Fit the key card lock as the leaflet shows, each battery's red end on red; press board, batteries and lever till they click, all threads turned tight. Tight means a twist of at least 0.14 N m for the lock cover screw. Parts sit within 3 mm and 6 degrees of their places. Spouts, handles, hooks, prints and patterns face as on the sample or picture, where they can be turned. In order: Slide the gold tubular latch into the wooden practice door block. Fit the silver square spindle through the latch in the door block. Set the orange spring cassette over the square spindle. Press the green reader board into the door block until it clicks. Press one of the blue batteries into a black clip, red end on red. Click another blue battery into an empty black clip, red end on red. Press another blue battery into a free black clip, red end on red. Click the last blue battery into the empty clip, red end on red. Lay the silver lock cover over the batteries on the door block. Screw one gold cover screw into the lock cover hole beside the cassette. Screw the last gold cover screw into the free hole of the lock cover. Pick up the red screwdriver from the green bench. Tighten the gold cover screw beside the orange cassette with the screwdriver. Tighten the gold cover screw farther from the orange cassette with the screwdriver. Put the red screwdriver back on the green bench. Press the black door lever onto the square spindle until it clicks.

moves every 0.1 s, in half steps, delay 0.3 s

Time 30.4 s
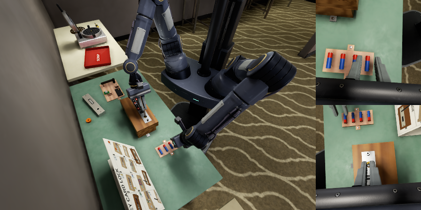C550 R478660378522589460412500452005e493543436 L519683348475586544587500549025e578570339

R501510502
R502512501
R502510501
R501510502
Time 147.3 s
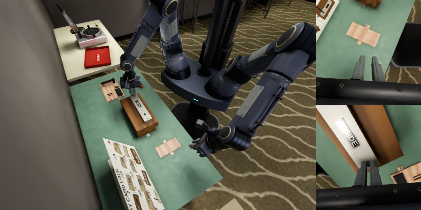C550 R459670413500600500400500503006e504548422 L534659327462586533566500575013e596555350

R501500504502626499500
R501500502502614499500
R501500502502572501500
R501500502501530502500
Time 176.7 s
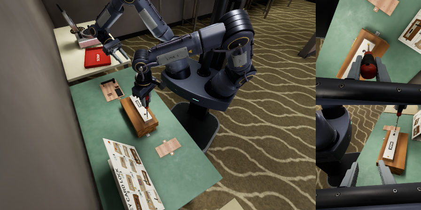C550 R448633449567553448438500421041e467551465 L483640371500600500442500419026e556554370

L501500502500380500500
L500498500500378500500
L501498502500378500500
L502498499500376500500
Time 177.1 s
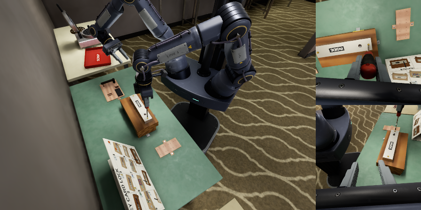C550 R448633449567553448438500421041e467551465 L483640371500600500535500407026e555551377

L502500499500378500500
L500498500500384500500
L500498500500426500500
hold
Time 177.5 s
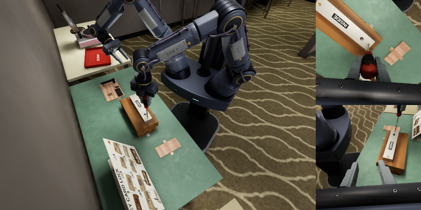C550 R448633449567553448438500421041e467551465 L482640371500600500590500457026e553550385

hold
hold
hold
L504498501
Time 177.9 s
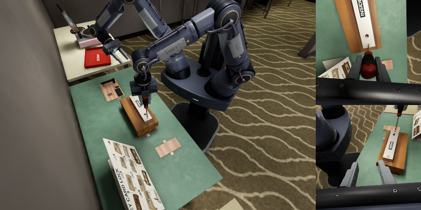C550 R448633449567553448438500421041e467551465 L482640371500600500598500521026e551550390

hold
L504498501
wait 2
L502498501498498501500
L501500502
L501502502
L502504499
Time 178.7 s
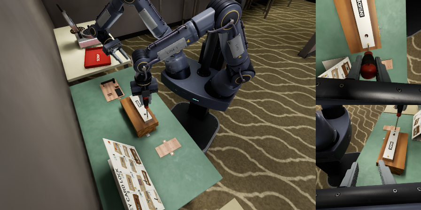C550 R448633449567553448438500421041e467551465 L482640371500600500598500521026e552550390

L504506499
L504506499
L502506501
L502504501
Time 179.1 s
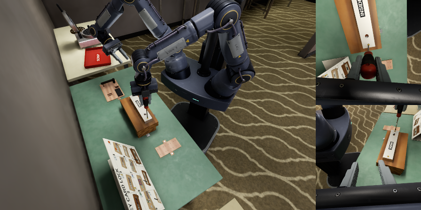C550 R448633449567553448438500421041e467551465 L482641372500600499598500522026e551550390

hold
L502502499
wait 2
L504504499501514502500
L504504499501540502500
L504506501500562500500
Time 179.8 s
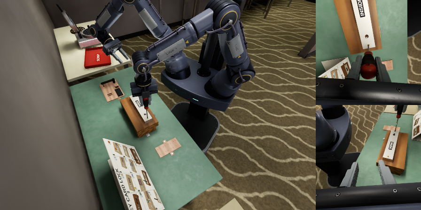C550 R448633449567553448438500421041e467551465 L482642372500600500598500522026e551550390

L502506501498568501500
L502506501500568500500
L504506499500568500500
L504508499500568500500
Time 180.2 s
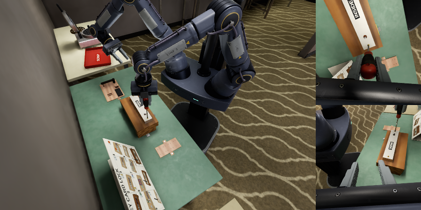C550 R448633449567553448438500421041e467551465 L482642372500600500600500498026e552550387

L504506499501568502500
L504506499500570500500
L502506499500568500500
L502506501500560500500
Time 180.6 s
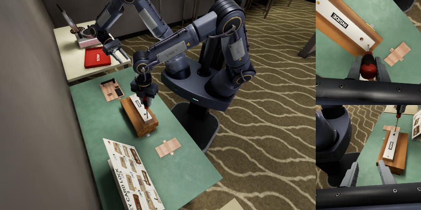C550 R448633449567553448438500421041e467551465 L482642372500600500591500458026e553551383

L502506501501544502500
L502504501499530502500
L502504499501526502500
L502506499501524502500
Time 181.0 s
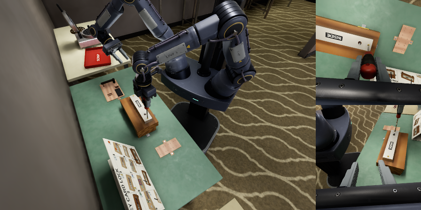C550 R448633449567553448438500421041e467551465 L482642371500600500562500421026e554552379

L502506499501524502500
L502498499500498500500
hold
hold
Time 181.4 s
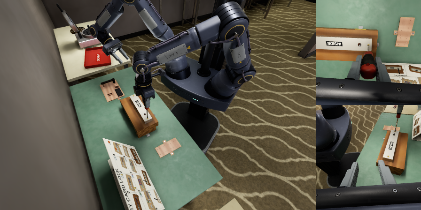C550 R448633449567553448438500421041e467551465 L482642371500600500544500410026e554552378

hold
hold
L502486501500498500500
L500472506500490500500
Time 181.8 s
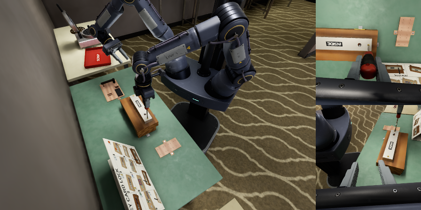C550 R448633449567553448438500421041e467551465 L482642371500600500543500410026e554552378

L491464521501470502500
L482464540500446500500
L473472555500424500500
L468480560500410500500
L466488561500404500500
